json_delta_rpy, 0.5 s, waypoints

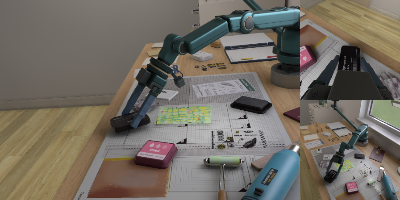R 573 34 39, 66 4 -75, 6 -100 0, 68. Camera 712 775 412, -24 -88 -40, -94 31 -12

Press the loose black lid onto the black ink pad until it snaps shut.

{"arm": {"position": {"x": -16.5, "y": 1.7, "z": 21.0}, "rotation": {"roll": -0.1, "pitch": 0.0, "yaw": 10.8}, "grip": 0.73}}
